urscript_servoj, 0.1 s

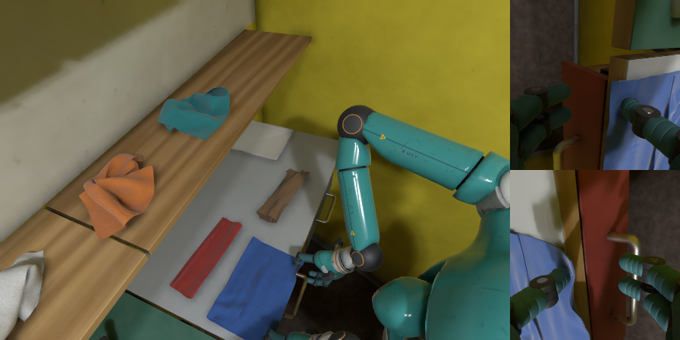R joints 100 37 -127 133 20 -73 -41, 372 -115 816, 60 6 -80, -80 -6 -60, 43, tips 0 -31 145, 12 29 147, -12 29 147. L joints 68 39 -95 133 -161 100 118, 352 97 815, 61 6 -79, 78 8 62, 43, tips 0 31 146, 12 -29 147, -12 -29 147. Torso joints 483. Base. Camera 236 279 1659, 40 -58 -71, -86 -50 -7
servoj([1.7388, 0.6539, -2.2218, 2.3253, 0.3557, -1.2782, -0.7141]) # right
rq_move(169) # right
set_thumb([0.000, -0.031, 0.145]) # right
set_index([0.012, 0.029, 0.147]) # right
set_middle([-0.012, 0.029, 0.147]) # right
servoj([1.1876, 0.6799, -1.6551, 2.3145, -2.8129, 1.7378, 2.0564]) # left
rq_move(168) # left
set_thumb([0.000, 0.031, 0.146]) # left
set_index([0.012, -0.029, 0.147]) # left
set_middle([-0.012, -0.029, 0.147]) # left
set_torso([0.483])
set_base([0.000, 0.000, 0.0000])

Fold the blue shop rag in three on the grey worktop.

servoj([1.7417, 0.6551, -2.2215, 2.3254, 0.3592, -1.2755, -0.7157]) # right
rq_move(179) # right
set_thumb([0.000, -0.031, 0.146]) # right
set_index([0.012, 0.024, 0.147]) # right
set_middle([-0.012, 0.024, 0.147]) # right
servoj([1.2036, 0.6811, -1.6604, 2.3123, -2.7986, 1.7304, 2.0640]) # left
rq_move(179) # left
set_thumb([0.000, 0.030, 0.145]) # left
set_index([0.012, -0.024, 0.147]) # left
set_middle([-0.012, -0.023, 0.147]) # left
